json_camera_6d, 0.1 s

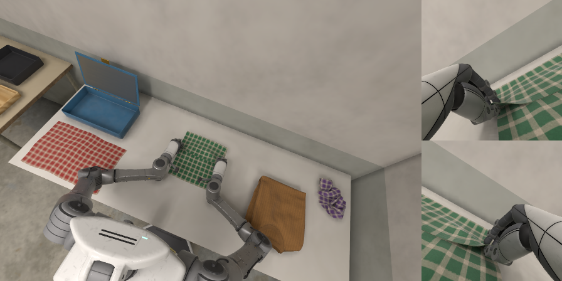R 47 134 1258, 1 -11 99, 42 -90 -11, 0, tips 18 44 133, 25 60 135, 6 60 135, -11 60 131. L -191 37 1273, 18 -5 98, -32 94 10, 0, tips 17 -43 134, 25 -59 136, 7 -58 135, -11 -58 131. Base. Camera 1982, 14 -47 -87
{"right": {"position": [0.047, 0.134, 1.258], "rotation": [-0.906, -0.421, -0.035, 0.422, -0.900, -0.108], "gripper": 0.000, "thumb": [0.018, 0.044, 0.133], "index": [0.025, 0.060, 0.135], "middle": [0.006, 0.060, 0.135], "ring": [-0.011, 0.060, 0.131]}, "left": {"position": [-0.191, 0.037, 1.273], "rotation": [0.932, 0.328, -0.151, -0.316, 0.943, 0.101], "gripper": 0.000, "thumb": [0.017, -0.043, 0.134], "index": [0.025, -0.059, 0.136], "middle": [0.007, -0.058, 0.135], "ring": [-0.011, -0.058, 0.131]}, "base": [0.000, 0.000, 0.000]}

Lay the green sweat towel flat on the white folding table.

{"right": {"position": [0.047, 0.134, 1.258], "rotation": [-0.906, -0.421, -0.035, 0.423, -0.900, -0.107], "gripper": 0.006, "thumb": [0.016, 0.039, 0.135], "index": [0.025, 0.061, 0.135], "middle": [0.007, 0.061, 0.136], "ring": [-0.011, 0.062, 0.131]}, "left": {"position": [-0.191, 0.036, 1.273], "rotation": [0.933, 0.328, -0.151, -0.315, 0.944, 0.101], "gripper": 0.007, "thumb": [0.016, -0.038, 0.134], "index": [0.025, -0.062, 0.135], "middle": [0.006, -0.062, 0.136], "ring": [-0.011, -0.061, 0.131]}, "base": [0.000, 0.000, 0.000]}
